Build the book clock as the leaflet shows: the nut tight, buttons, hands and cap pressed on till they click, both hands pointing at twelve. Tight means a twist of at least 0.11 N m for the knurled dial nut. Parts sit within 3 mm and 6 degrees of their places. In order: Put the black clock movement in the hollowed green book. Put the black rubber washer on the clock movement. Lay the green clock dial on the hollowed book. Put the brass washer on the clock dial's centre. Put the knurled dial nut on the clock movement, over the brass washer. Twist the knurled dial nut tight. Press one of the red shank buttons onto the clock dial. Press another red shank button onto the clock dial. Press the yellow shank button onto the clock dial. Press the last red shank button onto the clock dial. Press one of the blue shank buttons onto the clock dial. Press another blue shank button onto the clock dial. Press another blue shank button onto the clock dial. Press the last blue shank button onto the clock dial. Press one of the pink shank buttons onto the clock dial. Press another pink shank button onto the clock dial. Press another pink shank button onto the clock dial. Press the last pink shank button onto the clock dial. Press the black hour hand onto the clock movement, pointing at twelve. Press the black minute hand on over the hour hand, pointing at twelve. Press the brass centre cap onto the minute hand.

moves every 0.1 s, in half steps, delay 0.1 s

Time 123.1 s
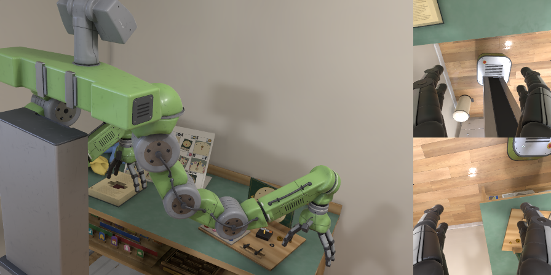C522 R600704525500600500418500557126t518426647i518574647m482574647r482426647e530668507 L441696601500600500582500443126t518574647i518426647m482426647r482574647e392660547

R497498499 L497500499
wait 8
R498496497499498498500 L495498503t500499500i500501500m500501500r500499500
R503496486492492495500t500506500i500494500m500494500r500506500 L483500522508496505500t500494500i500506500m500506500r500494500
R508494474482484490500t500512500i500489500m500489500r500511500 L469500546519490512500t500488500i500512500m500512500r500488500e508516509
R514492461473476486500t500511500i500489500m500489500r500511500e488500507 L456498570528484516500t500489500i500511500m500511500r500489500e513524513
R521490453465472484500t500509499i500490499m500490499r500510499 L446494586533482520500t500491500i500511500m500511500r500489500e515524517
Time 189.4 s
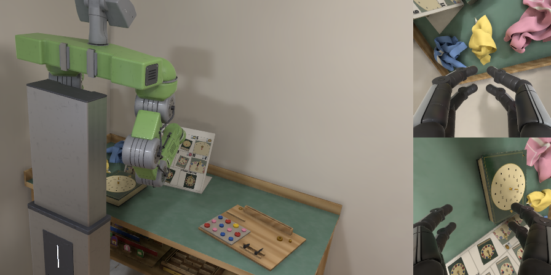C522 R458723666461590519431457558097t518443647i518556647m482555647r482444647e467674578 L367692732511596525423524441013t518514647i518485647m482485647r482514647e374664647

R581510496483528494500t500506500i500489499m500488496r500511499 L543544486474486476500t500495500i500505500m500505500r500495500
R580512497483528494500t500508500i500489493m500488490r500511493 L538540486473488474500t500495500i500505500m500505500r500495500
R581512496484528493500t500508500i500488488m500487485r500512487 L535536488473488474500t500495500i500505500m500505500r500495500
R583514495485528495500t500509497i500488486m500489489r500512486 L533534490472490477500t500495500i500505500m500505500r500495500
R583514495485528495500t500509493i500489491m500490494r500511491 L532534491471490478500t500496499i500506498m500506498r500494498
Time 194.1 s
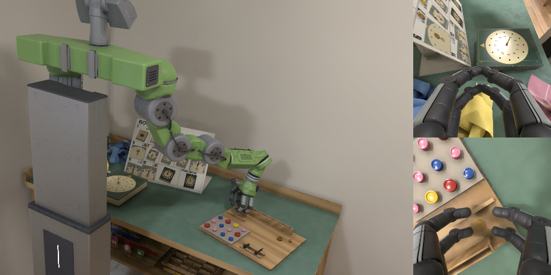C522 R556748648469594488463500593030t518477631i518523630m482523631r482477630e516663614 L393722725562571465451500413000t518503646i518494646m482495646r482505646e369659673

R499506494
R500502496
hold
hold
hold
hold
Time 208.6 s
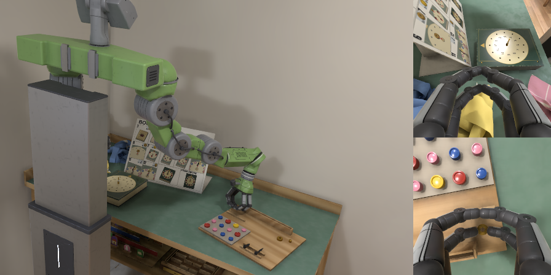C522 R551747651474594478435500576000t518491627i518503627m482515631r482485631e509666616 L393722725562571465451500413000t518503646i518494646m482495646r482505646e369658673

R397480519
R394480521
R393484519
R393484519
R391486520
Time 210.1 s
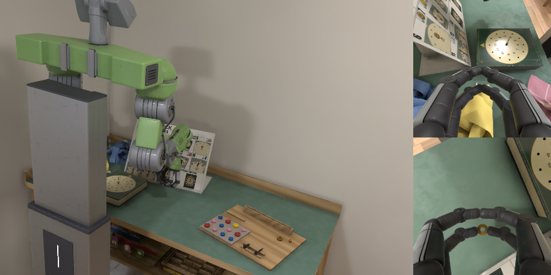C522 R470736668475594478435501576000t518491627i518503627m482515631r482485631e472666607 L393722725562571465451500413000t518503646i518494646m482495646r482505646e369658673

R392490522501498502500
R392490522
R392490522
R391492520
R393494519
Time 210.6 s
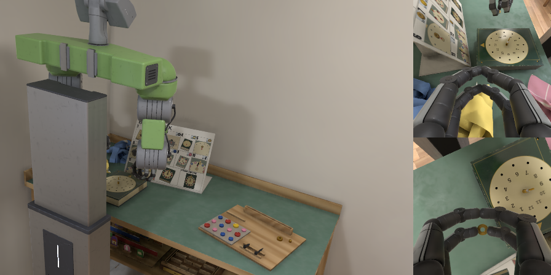C522 R442734674475594477434501575000t518491627i518503627m482515631r482485631e464664612 L393722725562571465451500413000t518503646i518494646m482495646r482505646e369658673

R400496520
R412500517
R431504513
R451506508
R474504504
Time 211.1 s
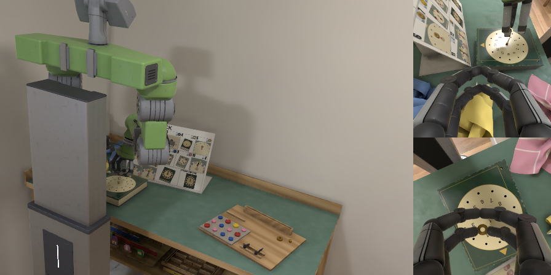C522 R416734680475594477434501575000t518491627i518503627m482515631r482485631e453661621 L393722725562571465451500413000t518503646i518494646m482495646r482505646e369658673

hold
R501500497501500502500
hold
hold
R501506497
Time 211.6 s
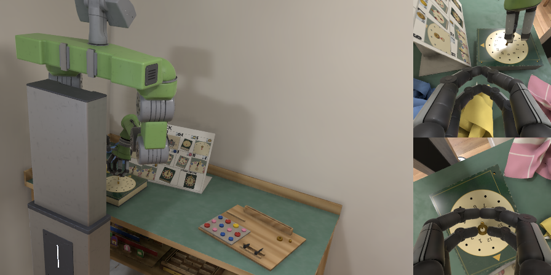C522 R414734680474594477434500575000t518491627i518503627m482515631r482485631e453662622 L393722725562571465451500413000t518503646i518494646m482495646r482505646e369658673

R502512499
R502514499
R502514499500500500500
R502516496
R501518497
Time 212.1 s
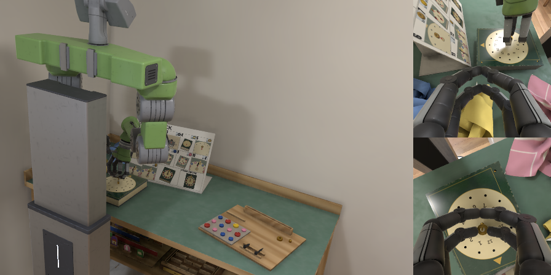C522 R414738681474594477434500575000t518491627i518503627m482515631r482485631e453663622 L393722725562571465451500413000t518503646i518494646m482495646r482505646e369658673

R500520496
R501516497
R501512497
R501508497
R501506497
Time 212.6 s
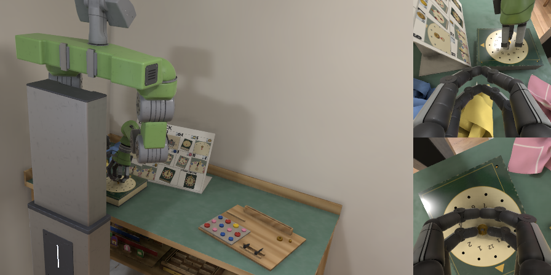C522 R414742680474594477434500575000t518491627i518503627m482515631r482485631e453664623 L393722725562571465451500413000t518503646i518494646m482495646r482505646e369658673

R501504497
Rm500486492r500514492
R501500497
hold
Ri500496498r500513493
Rt500502499m500487493
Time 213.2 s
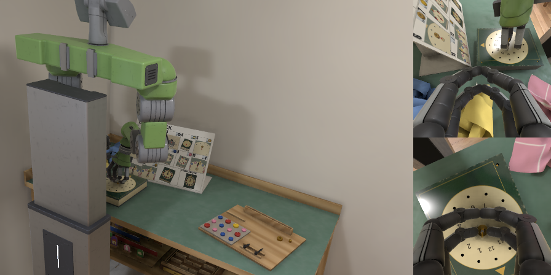C522 R414744680474594477434500575000t518491627i518503627m482514631r482486631e453665623 L393722725562571465451500413000t518503646i518494646m482495646r482505646e369658673

hold
Ri500497498
R503498498
hold
Rt500501499
Rr500512493
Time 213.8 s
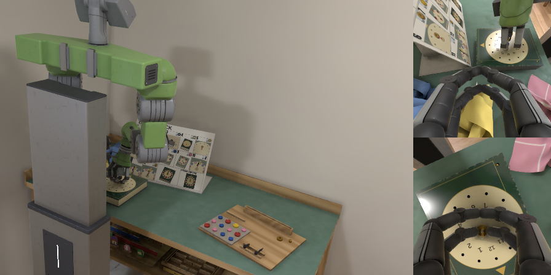C522 R414744680474594477434500575000t518491628i518503627m482514631r482486631e453665623 L393722725562571465451500413000t518503646i518494646m482495646r482505646e369658673

hold
R501502497t500502499r500513493
R501508497i500496498
R501510497r500513493
R502508496r500513493
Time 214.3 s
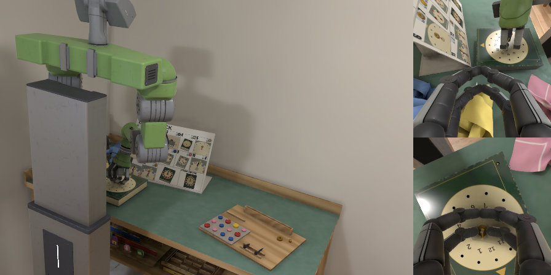C522 R414745680474594477434500575000t518491628i518503627m482514631r482486631e453665623 L393722725562571465451500413000t518503646i518494646m482495646r482505646e369658673

hold
hold
Ri500497498
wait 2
Rt500501500i500499499m500489494r500511494
Rt500493503i500509502m500498497r500501497
Rt500485504i500520504m500509499r500491499
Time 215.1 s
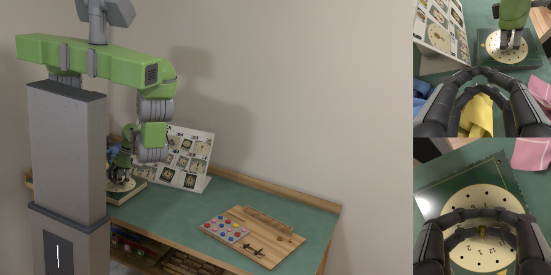C522 R414745680474594477434500575000t518489629i518505627m482514631r482486631e453666623 L393722725562571465451500413000t518503646i518494646m482495646r482505646e369658673

Rt500483503i500522504m500513500r500487500
Ri500516502m500513501r500487501
Rm500507501r500493501
hold
Rt500500499
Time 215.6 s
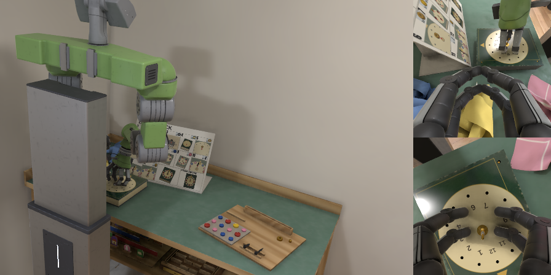C522 R414745680474594477434500575039t518472631i518527631m482527631r482473631e453666623 L393722725562571465451500413000t518503646i518494646m482495646r482505646e369658673

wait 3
R501498497
R501496497
R501494497
R501480497
R501456497e501492495
R516442495
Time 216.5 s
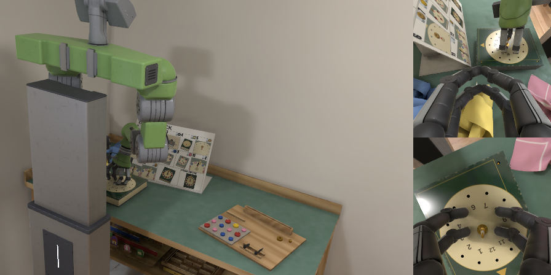C522 R415744680474594477434500575039t518473631i518527631m482528631r482473631e453665623 L393722725562571465451500413000t518503646i518494646m482495646r482505646e369658673

R545448490502500499500
R577466485502498496500
R598484481502498496500
R608496478502498496500
R610502474501498495500
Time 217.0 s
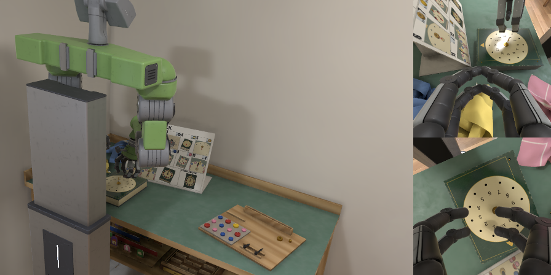C522 R428733678476595480434499575039t518473631i518527631m482528631r482473631e459664616 L393722725562571465451500413000t518503646i518494646m482495646r482505646e369658673

R610504474501498495500
R609506472501498495500
R608506471504496495500
R610506470504496495500
R609508468503498493500
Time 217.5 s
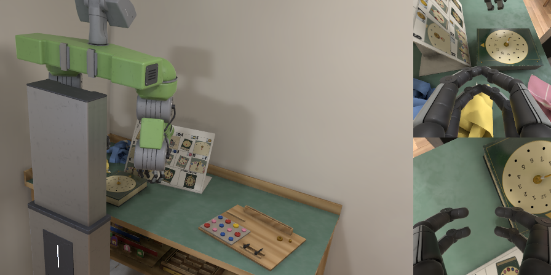C522 R460734671480596482432499574039t518473631i518527631m482528631r482473631e469666604 L393722725562571465451500413000t518503646i518494646m482495646r482505646e369658673

R608508466503498493500
R607508464503498493500e519518477 Le501498502
R608508462503498493500
R607508460504498495500
R607508460504498495500
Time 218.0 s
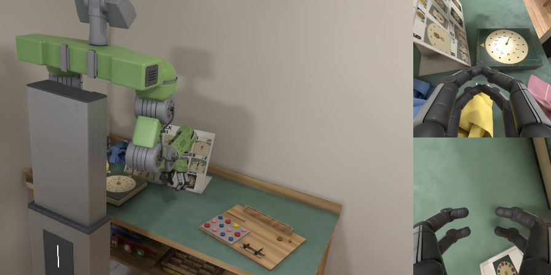C522 R485736663484597485431500573039t518473631i518527631m482528631r482473631e473669599 L393722725562571465451500413000t518503646i518494646m482495646r482505646e369658673

R604510457503498493500
R604510457503498493500
R603508455503498493500
R603508455503498493500
R602510453503498493500
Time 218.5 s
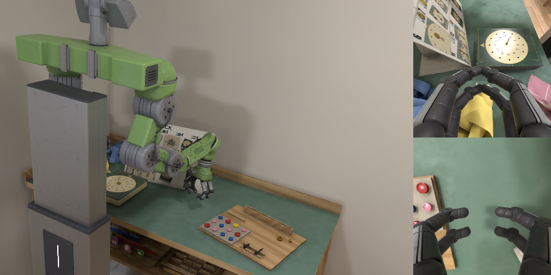C522 R516739652488599489430499572039t518473631i518527631m482528631r482473631e480672596 L393722725562571465451500413000t518503646i518494646m482495646r482505646e369658673

R601510451504498495500
R602510449504496495500
R601510447503496493500
R598512446505498492500
R597512445505498492500
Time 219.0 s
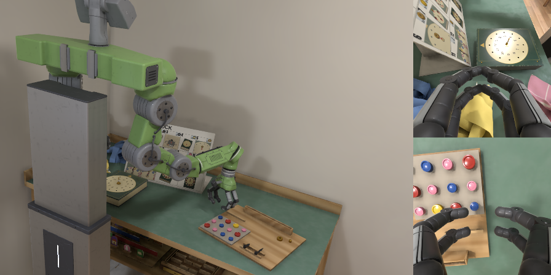C522 R542742639491599492428499570039t518473631i518527631m482528631r482473631e489674596 L393722725562571465451500413000t518503646i518494646m482495646r482505646e369658673

R598512442503498493500
R598510442503498493500
R595512441503498493500
R595512441505498492500
R595514437506498494500
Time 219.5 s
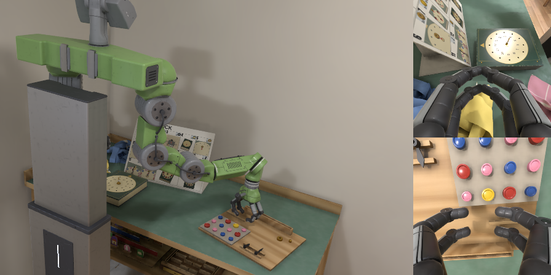C522 R567745625495600495427499569039t518473631i518527631m482528631r482472631e503674595 L393722725562571465451500413000t518503646i518494646m482495646r482505646e369658673

R592514436504498495500
R589514438503498493500
R582514442503498493500
R566514451503498493500
R549514461
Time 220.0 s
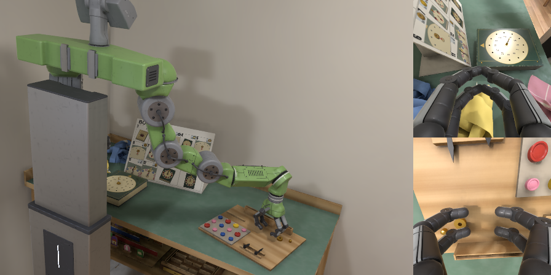C522 R589749611497600499426499567039t518473631i518527631m482528631r482472631e517670592 L393722725562571465451500413000t518503646i518494646m482495646r482505646e369658673

R530512475
R512504488501500497500
R501500497
hold
hold
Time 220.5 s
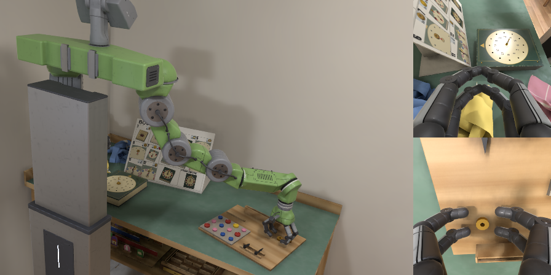C522 R596751605499600500426499567039t518473631i518527631m482528631r482472631e524668590 L393722725562571465451500413000t518503646i518494646m482495646r482505646e369658673

hold
hold
R498498501
hold
hold
hold
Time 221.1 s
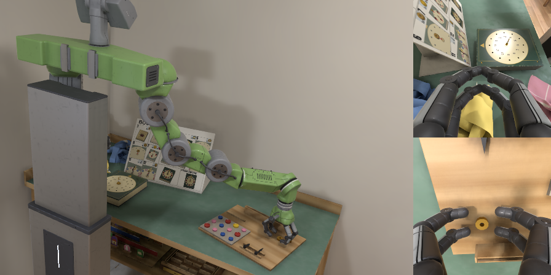C522 R596751606499600500426500567039t518473631i518527631m482528631r482472631e523668590 L393722725562571465451500413000t518503646i518494646m482495646r482505646e369658673

R498510497t500506500i500494500m500494500r500506500
R498522497t500512500i500489500m500489500r500512500
R498520497t500511500i500488500m500488500r500512500
R499510498t500508500i500495500m500495500r500506500 L502500496
Rt500501500i500498499r500501499 L515508491
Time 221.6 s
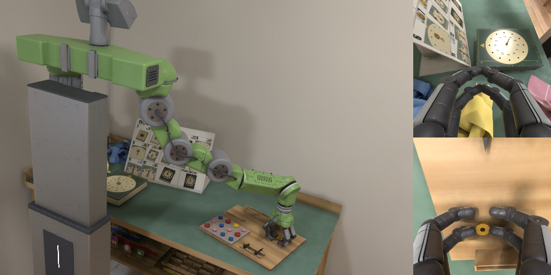C522 R596755605499600500426500567017t518484631i518517631m482518631r482483631e524668590 L393722724562571465451500413000t518503646i518494646m482495646r482505646e369658673

Rt500496498i500494496m500492496r500507496 L531520482
Rt500502495i500485491m500483490r500517490 L544542476
Rt500510492i500478486m500475484r500525484 L549562473
Rt500511493m500474483r500526483 L546570475
Rt500505497i500492496m500475484r500524484 L538568478
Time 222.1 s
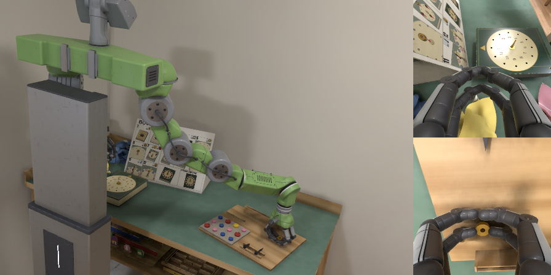C522 R596755605500600500426500567000t518489625i518502622m482518630r482483630e524668590 L404735719561571465451499413000t518503646i518494646m482495646r482505646e374666668

Rt500502499i500496499m500477486r500522486 L526556485
Rt500501500i500498500m500479488r500520488 L515542491
R497492499t500499500i500500501m500482490r500518490e501496502 L507522496e504520495
R496484500t500498501i500502502m500484492r500516492e494502501 Le501512495
R488474512500494500500t500497501i500503502m500486493r500514493
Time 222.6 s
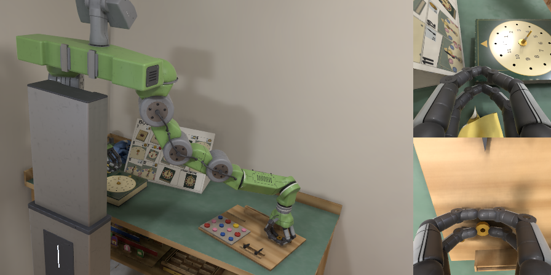C522 R596754605499600500426500567000t518487626i518502623m482518630r482484630e524668590 L409744717562571465451500413000t518503646i518494646m482495646r482505646e376672667

R476468526500484500500t500497501i500504502m500487493r500512494
R456470547500470500500m500488494 L497500499
R437476566500460500500
R421480582500450500500t500501500i500500499m500487493r500513493
R410482591500442500500i500499499m500486492r500514492
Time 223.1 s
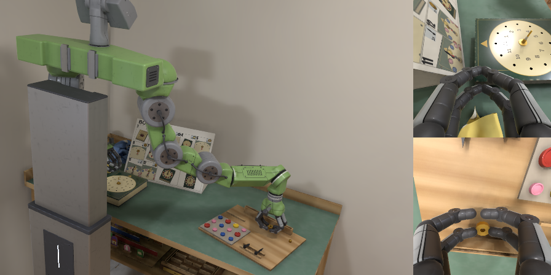C522 R585748617500600500412500547005t518484627i518506625m482518630r482484630e514672593 L409744717562571465451500413000t518503646i518494646m482495646r482505646e376672667

R404482592501438502500t500502499i500498499m500485492r500515492
R401484591501436502500
R399484588501436502500
R394486584499436503500
R392486580499436503500t500499500
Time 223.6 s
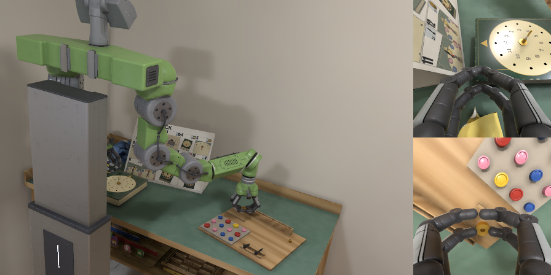C522 R557743643501600499401501487001t518487626i518504624m482518630r482484630e494677598 L409744717562571465451500413000t518503646i518494646m482495646r482505646e376672667

R389486580501434502500t500499501i500501501r500514493
R389488575501436502500m500486493
R386488570501436502500
R382488568500434504500
R379488563500434504500r500513493
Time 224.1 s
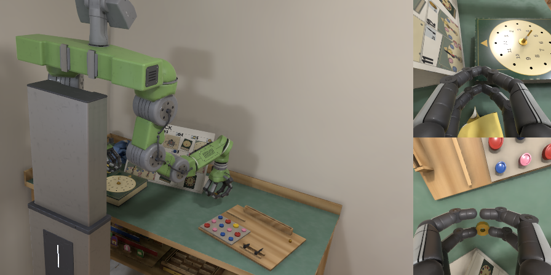C522 R531740661501600499421501438003t518485627i518504625m482518630r482484630e484678600 L408744717562571465451500413000t518503646i518494646m482495646r482505646e376672667

R379490558501436502500
R376490553501438502500
R375490551501438502500
R373490545501438502500i500501500
R372492539499438503500
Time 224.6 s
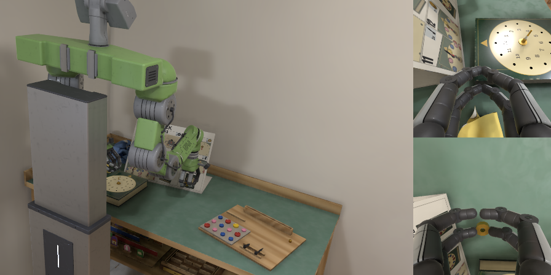C522 R495737677501600499473500404003t518485627i518505625m482517630r482484630e473678603 L408744717562571465451500413000t518503646i518494646m482495646r482505646e376672667

R370492535499438503500
R367492530499438503500
R366492526502440503500i500499500r500514493
R366492521502442503500
R366494517501442502500
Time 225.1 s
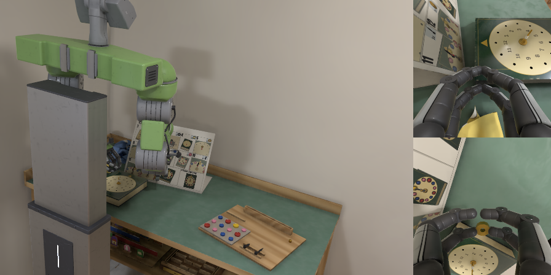C522 R460735685501600500528499404003t518485627i518505625m482518630r482484630e465677608 L408744717562571465451500413000t518503646i518494646m482495646r482505646e376672667

R367496511499442503500
R370498508499446503500
R383500502501452502500
R400500499501460502500i500501500r500513493
R425504498501470502500
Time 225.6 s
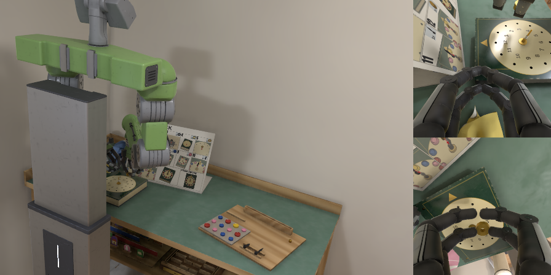C522 R428735687501600500568499426003t518485627i518504625m482518630r482484630e454675615 L408744717562571465451500413000t518503646i518494646m482495646r482505646e376672667

R448506498501478502500
R473504497499488503500
Ri500499500r500514493
R501500497501500502500
hold
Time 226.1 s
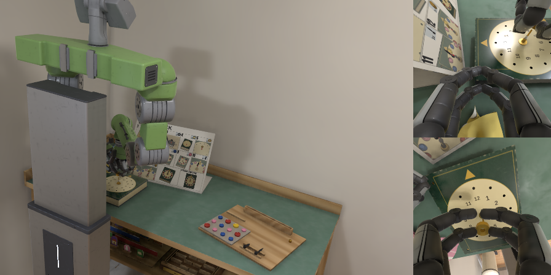C522 R421736687501600500575499434003t518485627i518505625m482518630r482484630e451675616 L408744717562571465451500413000t518503646i518494646m482495646r482505646e376672667

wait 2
Ri500501500
R502500496r500513493
L502498496
R501498495
Rr500514493
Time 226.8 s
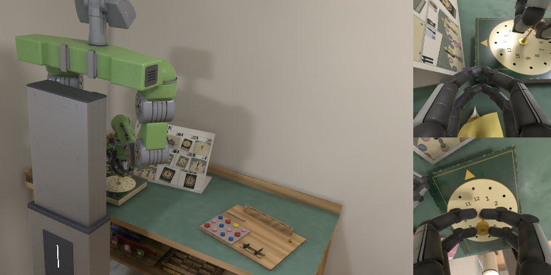C522 R421736687500600500575500434004t518485627i518505625m482517630r482484630e451675616 L408744717562571465451500413000t518503646i518494646m482495646r482505646e376672666

R501498497i500499500
hold
L502504499
L502516499
L501524497
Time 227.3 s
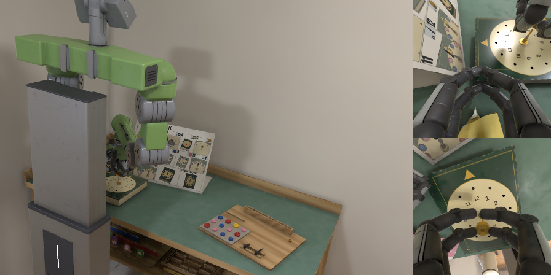C522 R421736687500600500575500434003t518485627i518504625m482518630r482484630e451675616 L409746717562571465451500413000t518503646i518494646m482495646r482505646e376673667

Ri500501500r500513493 L501522497
L498514497
L500510496i500539470
L500508496
Rr500514493
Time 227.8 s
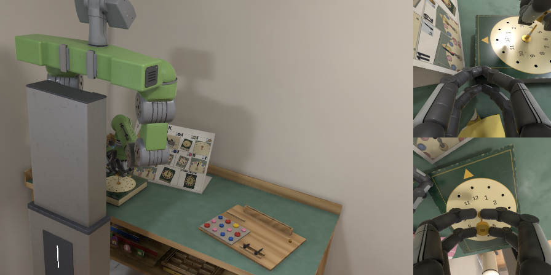C522 R421736687500600500575500434004t518485627i518505625m482517630r482484630e451675616 L409747717563570466451501413000t519504646i518495645m482495646r482505646e376673668

Ri500499500 L500506496
hold
hold
R499506498
R499512498 L500504496
R499514498i500501500r500513493
